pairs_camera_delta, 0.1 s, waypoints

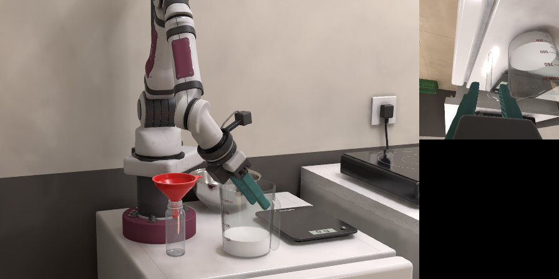R 94 120 1370, 52 68 53, -56 -19 80, 28. Camera 524, 0 -98 -19

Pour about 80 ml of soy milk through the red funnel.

position x=+5 y=+8 z=+6 rotation rx=-0.4 ry=+0.0 rz=+0.6
